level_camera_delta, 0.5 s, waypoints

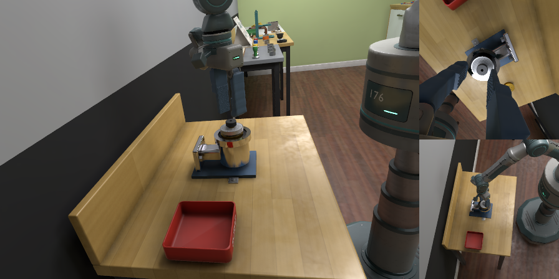R 7 225 611, 0 100 0, -58 0 82, 42. Base. Camera 389, -6 45 89, 99 14 0

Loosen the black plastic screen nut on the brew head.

R504534498500500500492 B500500500
